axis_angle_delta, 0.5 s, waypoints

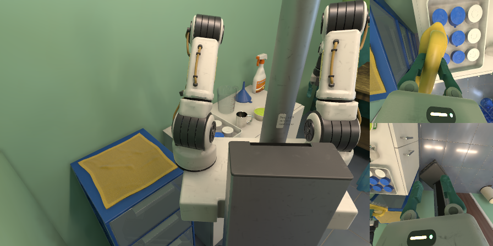R 449 -298 235, 0 0 -100, -42 -91 0, 36. L 451 228 112, 37 16 -91, 39 -92 0, 20. Camera -457 126 748, 80 12 -59, 10 -99 -6

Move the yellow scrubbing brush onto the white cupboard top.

right position: 0.0 0.0 0.0
left position: 7.2 -16.0 -0.2; rotation: -0.01 -0.01 -1.00 34.5; gripper: 0.0
